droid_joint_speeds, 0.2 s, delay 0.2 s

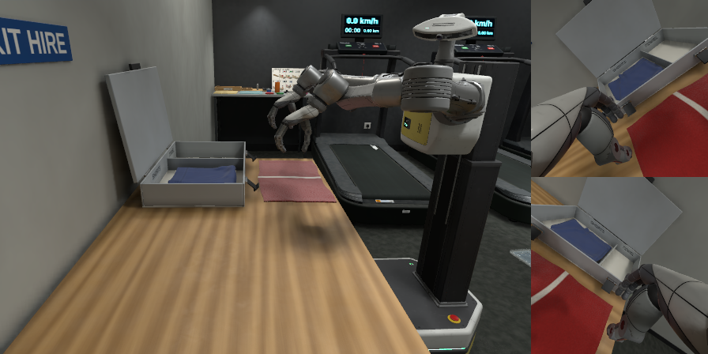R joints 72 66 -65 131 53 -83 82, 613 -188 179, 1 0 -100, 100 0 1, 55, tips 13 15 134, 25 86 136, 7 86 135, -12 87 131. L joints 84 67 -81 130 55 -75 88, 613 172 179, 0 0 -100, -100 0 0, 54, tips 13 -16 134, 25 -86 135, 6 -86 135, -11 -86 131. Torso joints 638. Base. Camera 775 1284 479, -6 -94 -34, -100 6 2

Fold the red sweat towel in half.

[-0.21, -0.03, -0.09, 0.10, -0.28, 0.03, 0.11, 0.47, 0.000, 0.000, 0.000, 0.000, 0.000, 0.000, 0.000, 0.000, 0.000, 0.000, 0.000, 0.000, -0.22, -0.01, -0.07, 0.09, -0.29, 0.03, 0.12, 0.48, 0.000, 0.000, 0.000, 0.000, 0.000, 0.000, 0.000, 0.000, 0.000, 0.000, 0.000, 0.000, 0.000, 0.000, 0.000, 0.00]
